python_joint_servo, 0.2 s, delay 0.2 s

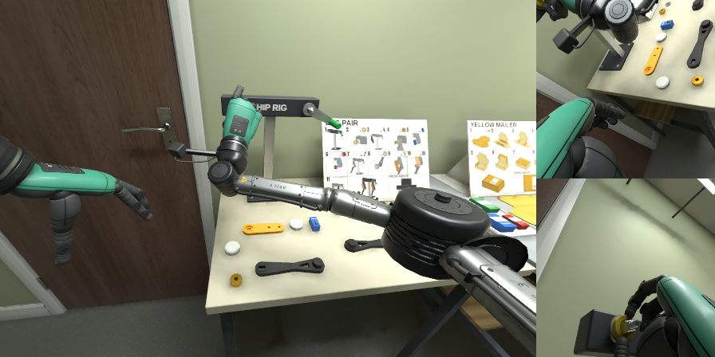R joints 101 15 -89 77 -40 -80 122, 749 -19 315, 100 -2 0, -1 -33 94, 14, tips 16 26 107, 19 65 109, 6 45 63, -10 43 56, -22 42 51. L joints 124 75 -91 122 99 -65 7, 487 196 158, 0 0 -100, -75 67 0, 96, tips 15 12 123, 21 -106 124, 4 -106 125, -13 -107 122, -28 -104 102. Torso joints 141. Base. Camera 213 -15 403, 86 -16 -49, -16 -99 4
right.servo_j([1.756, 0.264, -1.556, 1.343, -0.693, -1.403, 2.137])
right.gripper.move(0.014)
right.move_thumb(0.016, 0.026, 0.107)
right.move_index(0.019, 0.065, 0.109)
right.move_middle(0.006, 0.045, 0.063)
right.move_ring(-0.010, 0.043, 0.056)
right.move_little(-0.022, 0.042, 0.051)
left.servo_j([2.159, 1.309, -1.581, 2.125, 1.728, -1.139, 0.121])
left.gripper.move(0.096)
left.move_thumb(0.015, 0.012, 0.123)
left.move_index(0.021, -0.106, 0.124)
left.move_middle(0.004, -0.106, 0.125)
left.move_ring(-0.013, -0.107, 0.122)
left.move_little(-0.028, -0.104, 0.102)
torso.move(0.141)
base.move(0.000, 0.000, 0.000)

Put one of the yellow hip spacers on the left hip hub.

right.servo_j([1.756, 0.265, -1.555, 1.347, -0.692, -1.405, 2.133])
right.gripper.move(0.016)
right.move_thumb(0.016, 0.024, 0.107)
right.move_index(0.019, 0.066, 0.109)
right.move_ring(-0.011, 0.043, 0.055)
